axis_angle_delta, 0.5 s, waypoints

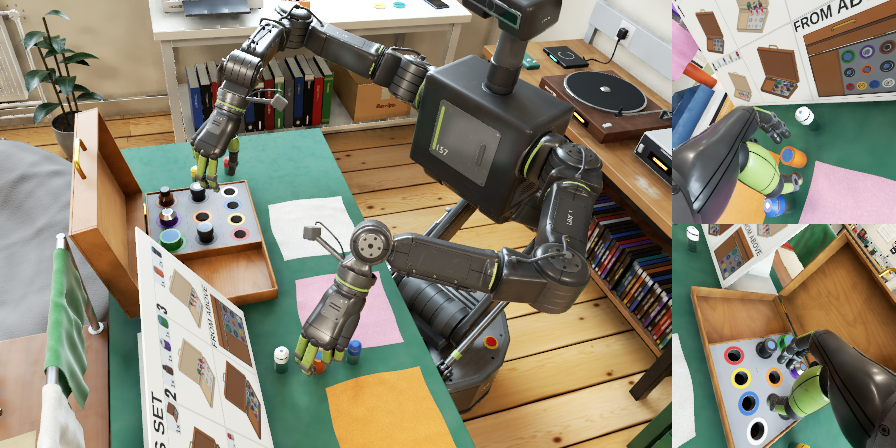R 552 -261 904, 0 1 -100, 95 32 0, 43, tips 15 18 125, 23 76 125, 6 76 125, -10 40 66, -22 39 59. L 625 151 829, 0 -1 -100, -96 -28 0, 50, tips 15 -14 124, 24 -79 126, 6 -79 125, -10 -40 66, -21 -39 59. Base. Camera 992 526 1635, -51 -51 -69, -76 65 8

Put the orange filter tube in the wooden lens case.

right position: -0.9 -0.5 0.0; rotation: 0.03 0.04 1.00 1.5; gripper: 4.3; thumb: 0.0 0.0 0.0; index: 0.0 0.0 0.0; middle: 0.0 0.0 0.0; ring: 0.0 0.0 0.1; little: 0.0 0.0 0.0
left position: 0.0 0.0 -0.5; rotation: -0.93 -0.36 0.07 0.1; gripper: 4.9; thumb: 0.0 0.0 0.0; index: 0.0 0.1 0.0; middle: 0.0 0.1 0.0; ring: 0.0 0.0 0.0; little: 0.1 0.0 0.1
base: 0.0 0.0 0.0
